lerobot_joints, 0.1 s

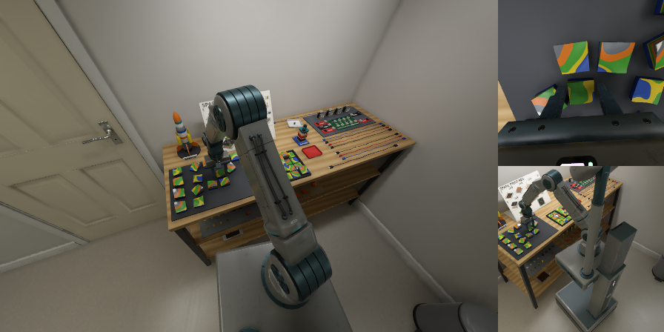R joints -19 41 1 100 -2 39 11, 557 177 48, 0 -1 -100, -17 99 -1, 51. Torso joints 566. Base. Camera 0 135 715, 64 -13 -75, -19 -98 0
{"j1.pos": -19.2, "j2.pos": 41.0, "j3.pos": 0.8, "j4.pos": 99.8, "j5.pos": -1.7, "j6.pos": 39.4, "j7.pos": 11.3, "grip.pos": 47, "t1.pos": 566.3, "forward.pos": 0.0, "left.pos": 0.0, "turn_left.pos": 0.0}

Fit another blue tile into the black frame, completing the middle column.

{"j1.pos": -19.1, "j2.pos": 41.3, "j3.pos": 0.8, "j4.pos": 99.8, "j5.pos": -1.6, "j6.pos": 39.2, "j7.pos": 11.2, "grip.pos": 47, "t1.pos": 566.3, "forward.pos": 0.0, "left.pos": 0.0, "turn_left.pos": 0.0}
